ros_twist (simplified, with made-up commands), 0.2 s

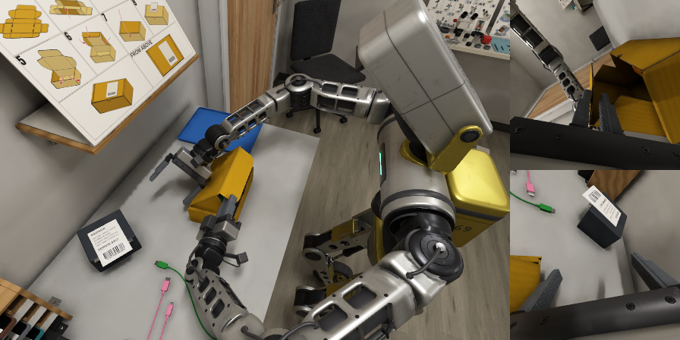R 642 70 104, 51 65 -56, 73 1 68, 110. L 453 84 140, 3 -100 -3, 69 4 -72, 15. Base. Camera 301 491 770, 14 -64 -75, -96 -26 5

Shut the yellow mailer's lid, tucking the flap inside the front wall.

right_twist: {linear: {x: -0.017, y: 0.000, z: 0.025}, angular: {x: 0.00, y: -0.40, z: 0.00}}
right_gripper: {position: 0.110}
left_twist: {linear: {x: -0.012, y: 0.007, z: -0.008}, angular: {x: 1.02, y: 0.15, z: 0.95}}
left_gripper: {position: 0.015}
cmd_vel: {linear: {x: 0.000, y: 0.000}, angular: {z: 0.00}}
